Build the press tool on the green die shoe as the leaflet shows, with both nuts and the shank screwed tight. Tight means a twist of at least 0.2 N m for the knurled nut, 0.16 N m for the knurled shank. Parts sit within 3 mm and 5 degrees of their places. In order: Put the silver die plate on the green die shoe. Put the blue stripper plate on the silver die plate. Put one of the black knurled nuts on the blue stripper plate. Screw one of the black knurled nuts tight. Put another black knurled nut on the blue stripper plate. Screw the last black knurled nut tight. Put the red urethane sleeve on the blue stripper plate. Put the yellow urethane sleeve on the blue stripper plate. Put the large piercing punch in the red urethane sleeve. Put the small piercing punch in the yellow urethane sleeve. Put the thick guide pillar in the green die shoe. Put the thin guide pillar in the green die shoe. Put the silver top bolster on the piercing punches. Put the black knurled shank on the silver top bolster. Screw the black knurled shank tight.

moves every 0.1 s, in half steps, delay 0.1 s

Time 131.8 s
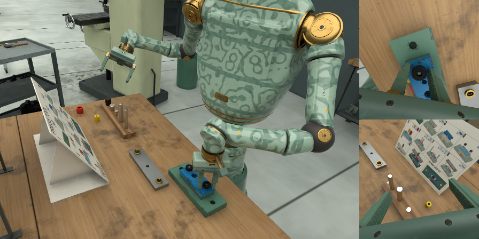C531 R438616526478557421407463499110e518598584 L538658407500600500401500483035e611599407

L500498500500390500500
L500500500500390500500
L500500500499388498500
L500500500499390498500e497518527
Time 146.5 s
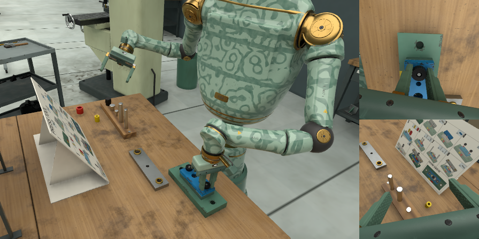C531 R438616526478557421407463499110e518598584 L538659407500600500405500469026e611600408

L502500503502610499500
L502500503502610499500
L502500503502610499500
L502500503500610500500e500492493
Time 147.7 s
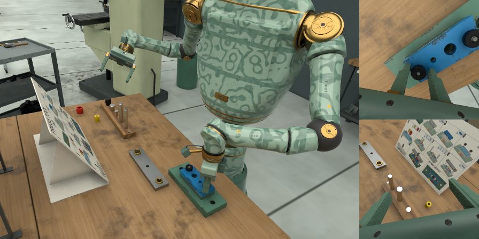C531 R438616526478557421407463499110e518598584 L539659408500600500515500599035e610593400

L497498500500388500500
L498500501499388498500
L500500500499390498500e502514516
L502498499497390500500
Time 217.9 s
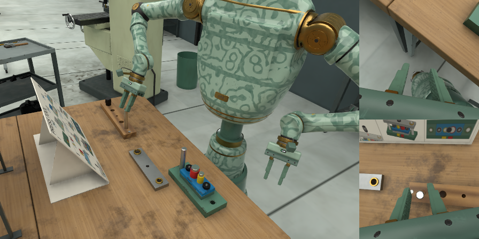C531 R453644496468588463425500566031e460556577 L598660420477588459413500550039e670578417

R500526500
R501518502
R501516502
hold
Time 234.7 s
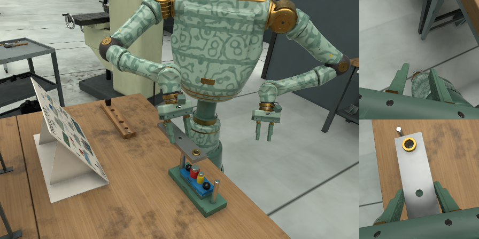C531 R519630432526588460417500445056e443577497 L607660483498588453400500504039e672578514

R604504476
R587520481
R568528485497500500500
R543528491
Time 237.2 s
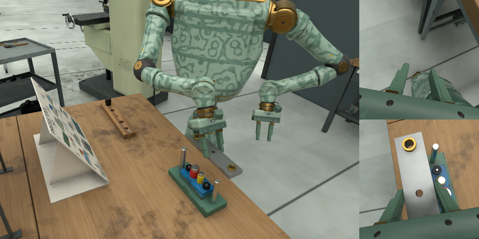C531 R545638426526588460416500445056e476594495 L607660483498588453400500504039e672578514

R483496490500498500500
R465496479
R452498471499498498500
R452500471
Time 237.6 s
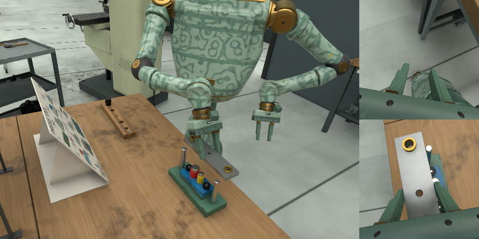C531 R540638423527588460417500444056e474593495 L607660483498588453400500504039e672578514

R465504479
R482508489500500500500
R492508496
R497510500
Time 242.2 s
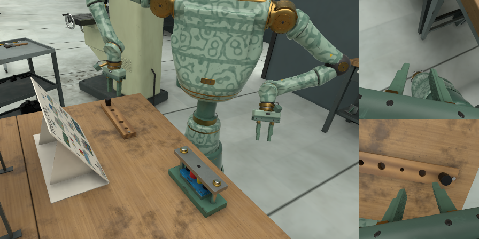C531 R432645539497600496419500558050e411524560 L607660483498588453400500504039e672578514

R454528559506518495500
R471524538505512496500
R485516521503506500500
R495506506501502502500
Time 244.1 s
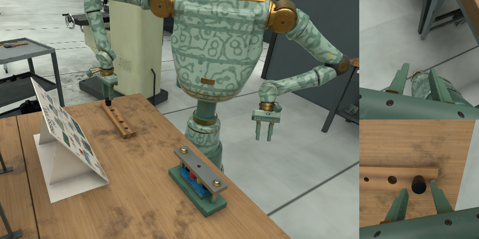C531 R423659549500600500426500568043e411532562 L607660483498588453400500504039e672578514

R500522500
R500516500
R500514500
R500508500
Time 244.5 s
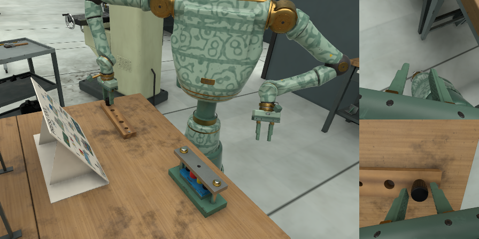C531 R423664549500600500426500568043e410538563 L607660483498588453400500504039e672578514

R500502500
hold
R500500500500500500481
hold
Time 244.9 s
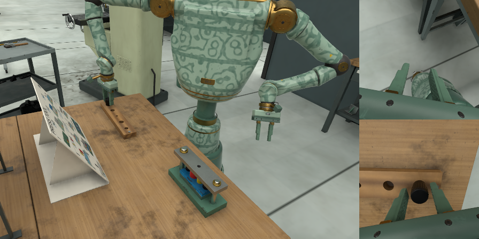C531 R423665549500600500426500568040e411539563 L607660483498588453400500504039e672578514

hold
hold
R500500500500500500496
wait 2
R500486500
R500472500
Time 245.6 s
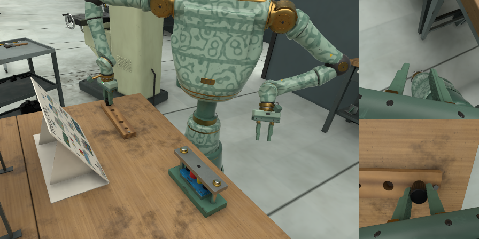C531 R423664549500600500426500568027e411539563 L607660483498588453400500504039e672578514

R501462502
R501460502
R500468500
R500478500
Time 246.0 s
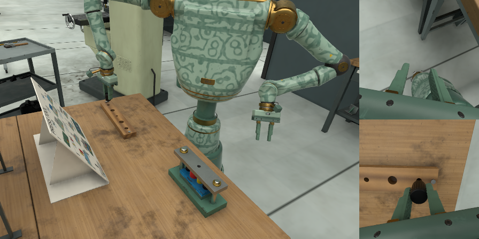C531 R423657549500600500426500568027e411532562 L607660483498588453400500504039e672578514

R502488499
R500494500
hold
hold
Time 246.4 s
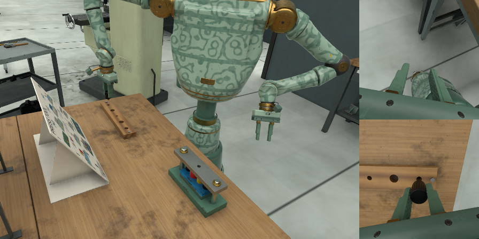C531 R423655549500600500426500568027e411529561 L607660483498588453400500504039e672578514

hold
Re502502513
Re504504522
Re504502522
Re505504524
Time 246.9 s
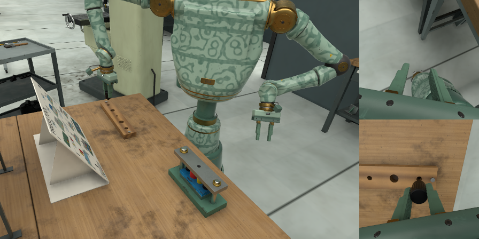C531 R423655549500600500426500568027e411529564 L607660483498588453400500504039e672578514

hold
Re504502519
R501498502e506506525
Re506504525
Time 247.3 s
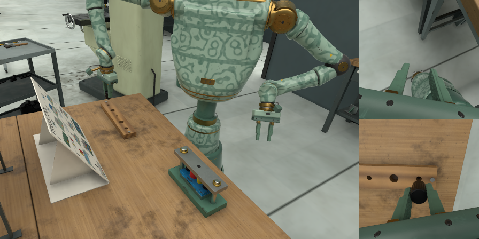C531 R423655549500600500426500567027e412530568 L607660483498588453400500504039e672578514

R501500502e505506521
Re506508522
Re508508524
R501498502e509508526
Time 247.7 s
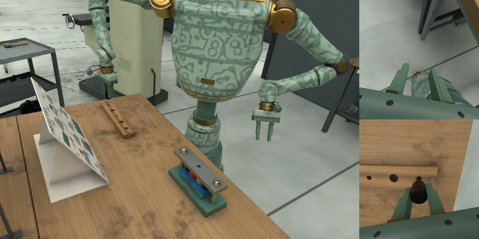C531 R423655549500600500426500567027e413531573 L607660483498588453400500504039e672578514

R503498500e510512527
R503498500499502498500e511512529
Re514514532
R502500499500500500500e515518534
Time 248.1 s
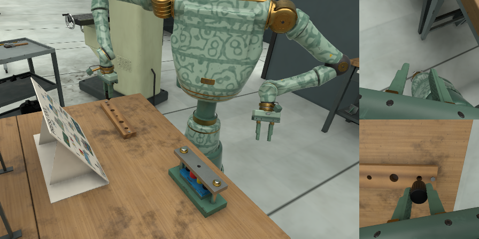C531 R423655549500600500426500568027e415533579 L607660483498588453400500504039e672578514

Re517520537
Re522522544
R503498500e526528546
Re531532549
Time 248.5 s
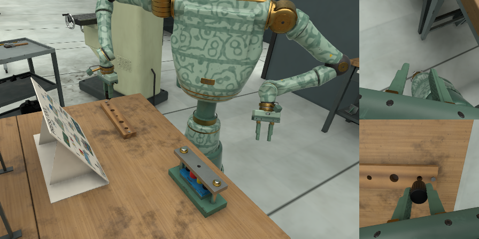C531 R423655549500600500426500568027e419538587 L607660483498588453400500504039e672578514

R503498500499500498500e535536548 Le502502499
R502498499e530528538
R502500499e515516517
R500500500
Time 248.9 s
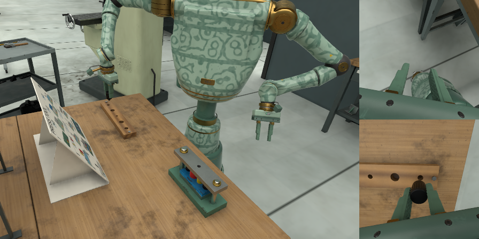C531 R423654549500600499426500568027e426545597 L607660483498588453400500504039e672578514

hold
hold
R502496496
R514486482500494500500e484486482
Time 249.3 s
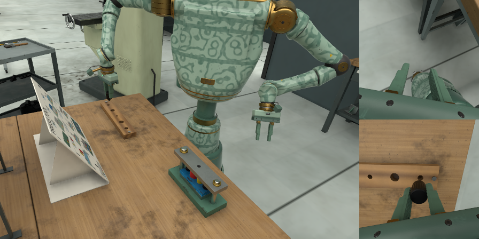C531 R423655549500600500426500568027e426545597 L607660483498588453400500504039e672578514

R530476463501486502500e467476458
R550466439501476502500e453472433
R566458420500470500500e449476413 Le498498501
R572458413500468500500e451490402
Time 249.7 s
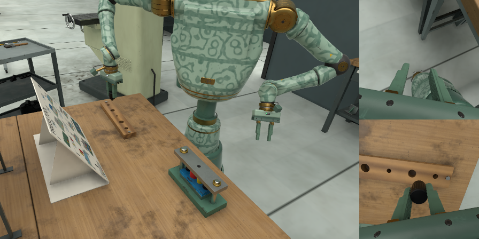C531 R431649539499600500418500557027e420541589 L607660483499588453400500504039e672578514

R576462410500468500500e460506398 Le500502500
R577464409500468500500
R582466408502466499500
R578468406500466500500
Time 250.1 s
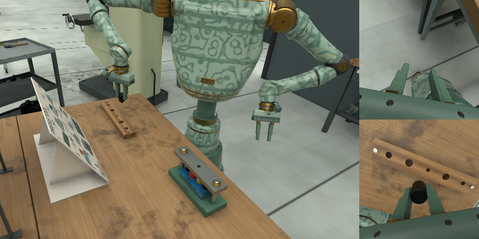C531 R448641519499600500406499535027e411542567 L607660483498588453400500504039e672578514

R578470406499466498500
R579470408499466498500
R579472408500468500500
R576474407500468500500
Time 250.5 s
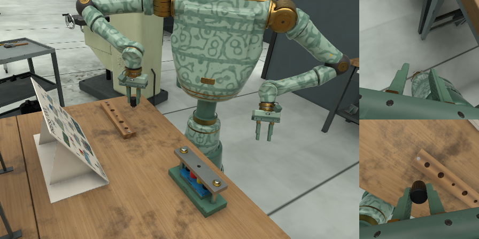C531 R466635499500600500400500510027e410548539 L607660483499588453400500504039e672578514

R579476405500466500500
R579478405500466500500
R579478405500468500500
R578480406497468500500
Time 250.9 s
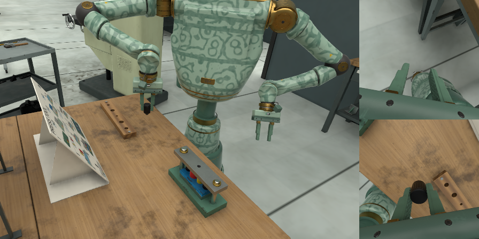C531 R483630478500600501401500484027e420550511 L607660483499588453400500504039e672578514

R579484405497468500500
R579488405499468498500
R579492405500466500500
R579496405498466501500
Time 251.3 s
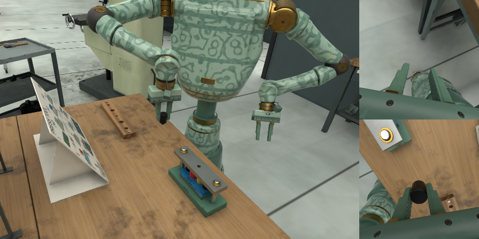C531 R501627458500600501408500461027e437549490 L607660483499588453400500504039e672578514

R579500405497466500500
R578510406497468500500
R573518407497468500500
R564528418497470500500
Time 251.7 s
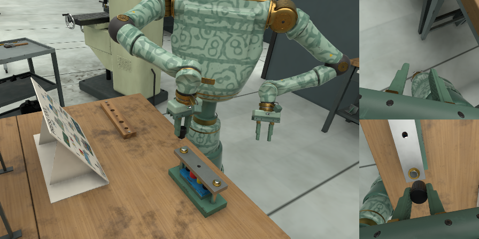C531 R519629437500600501421500439027e458553478 L607660483499588453400500504039e672578514

R551534433497474500500
R533534456497482500500
R517528475497488500500
R503516488
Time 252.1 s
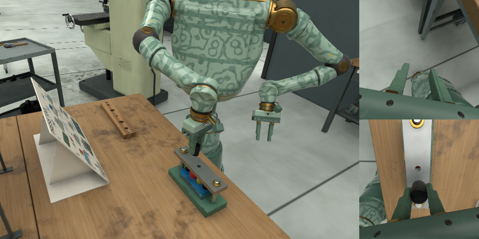C531 R529636425500600501433501426027e479560474 L607660483498588453400500504039e672578514

hold
R496502501498500501500
hold
R500500497
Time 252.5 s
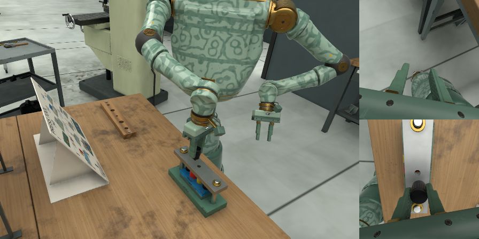C531 R530637424500600500434500425027e481562474 L607660483498588453400500504039e672578514

R512500486
R522504476
R519508481
R509510491
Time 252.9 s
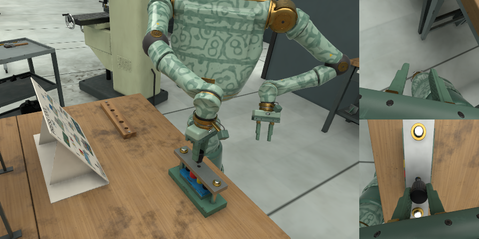C531 R533638421500600501434500425027e487562474 L607660483498588453400500504039e672578514

R500508497
R500506500
R500506500
R500504500
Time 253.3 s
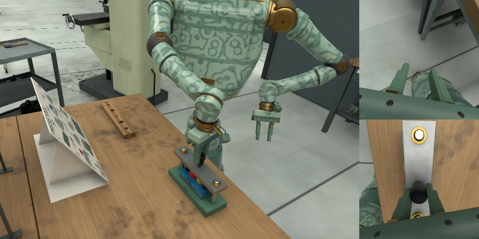C531 R533640420500600500434500425027e491564475 L607660483498588453400500504039e672578514

R500504500
R500504500
R498504501
hold
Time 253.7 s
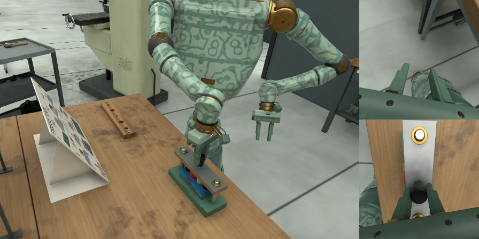C531 R533641420500600500434500425027e492564475 L607660483498588453400500504039e672578514

hold
hold
R500500500498550501500
R499498498498598501500
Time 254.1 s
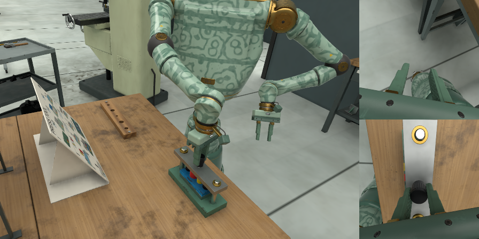C531 R533642420500600500430500428027e491564475 L607660483498588453400500504039e672578514

R497498500498614501500e502492496
R497498500497616500500
R497498500497616500500
R497498500497616500500e504494495
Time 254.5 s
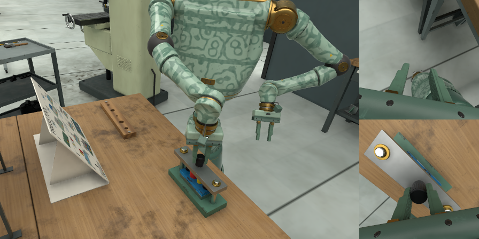C531 R533642420500600500400500507027e491564475 L607660483498588453400500504039e672578514

R500498500498616501500
R500498500498616501500
R498498501497616500500e499490496
R498498501497616500500
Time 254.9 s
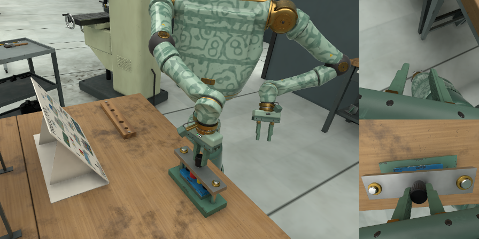C531 R533642420500600500442500581027e492563474 L607660483498588453400500504039e672578514

R498498501499614498500
R498498501499616498500e499490496
R498498501499616498500
R498498501497616500500
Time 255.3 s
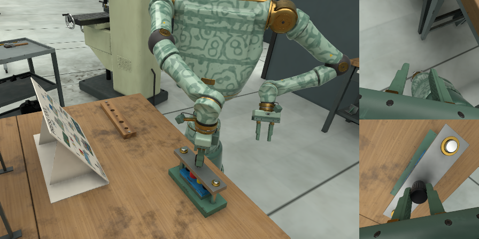C531 R533642420500600500526499597027e492561474 L607660483498588453400500504039e672578514

R498498501497616500500
R498498501499616498500e504488495
R500498500499614498500
R500498500497616500500
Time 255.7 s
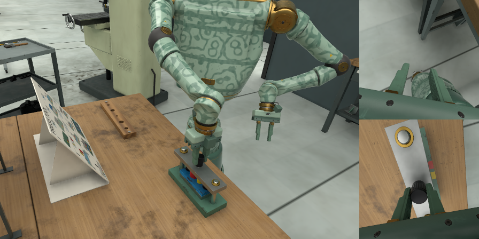C531 R533642420501600500591499542027e492559473 L607660483498588453400500504039e672578514

R500498500497616500500
R500498500497616500500e506486498
R500498500497616500500
R500498500497614500500
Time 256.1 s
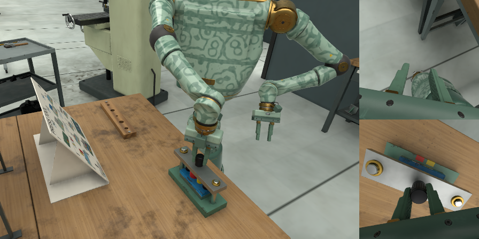C531 R533642420500600500590500457027e493557473 L607660483498588453400500504039e672578514

R498498501497616500500
R498498501497616500500
R500498500497614500500
R500500500497600500510
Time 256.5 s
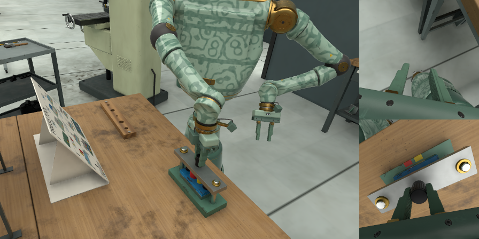C531 R533642420500600500524500403027e494555472 L607660483498588453400500504039e672578514

R500500500500522500509
R500500500500436500500
R500500500501398502500
R498500501501392502500
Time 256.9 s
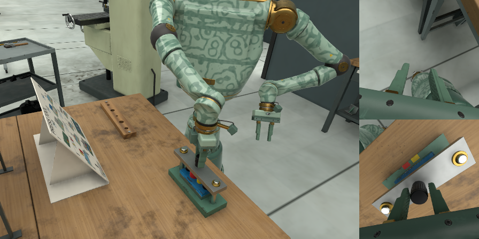C531 R533642420500600500527500404036e494556473 L607660483498588453400500504039e672578514

R498500501501392502500e493504500
R500500503501390502500
R501498502503390500500
R500500500503392500500
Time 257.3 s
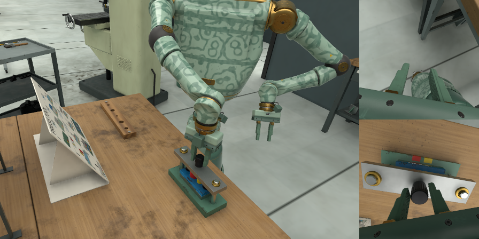C531 R533642420500600499590500456036e492557473 L607660483498588453400500504039e672578514

R500500500501392502500
R501500502501390502500e501504502
R501498502501390502500
R500498500501392502500
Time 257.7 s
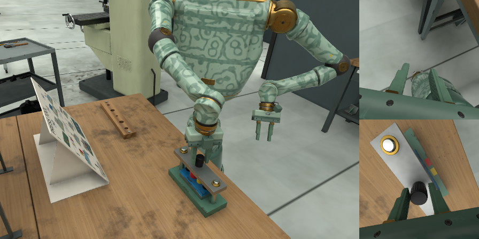C531 R533642420500600500593500536036e492560473 L607660483498588453400500504039e672578514

R498500501503392500500
R498500501503392500500
R498500501501390502500e500502500
R500500500501392502500
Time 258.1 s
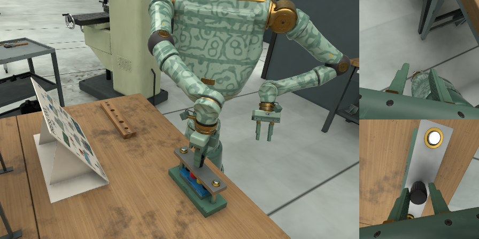C531 R533642420501600501537499593036e492562474 L607660483498588453400500504039e672578514

R500500500501392502500
R500500500500390500500
R500500500500392500500
R500498500501392502500e503500500
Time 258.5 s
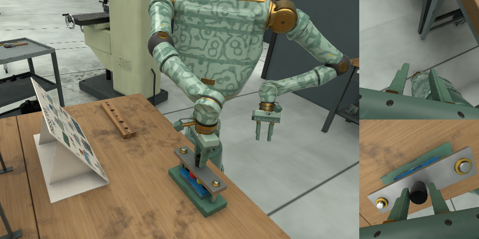C531 R533642420500600500456500590036e492563474 L607660483498588453400500504039e672578514

R500498500501392502500
R500498500501392502500
R498500501503392500500
R498500501503392500500
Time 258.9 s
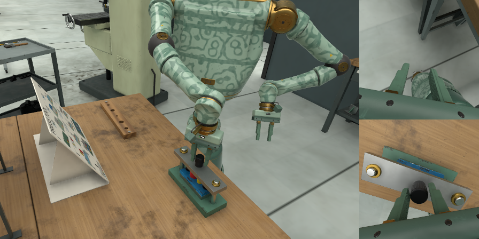C531 R533642420500600500404499529036e492564475 L607660483498588453400500504039e672578514

R501500502501390502500e500500500
R502500499500406500488
R500500500500482500500
R498500501499566498500
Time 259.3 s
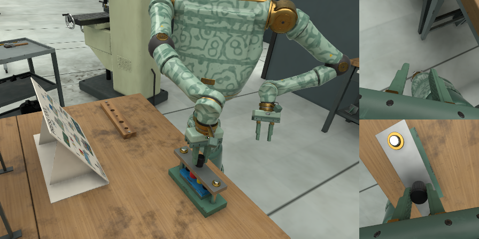C531 R533642420500600500408500461027e492565475 L607660483498588453400500504039e672578514

R498500501499604498500
R500500500497610500496
R500500500498608501500e504490499
R500500500499608498500
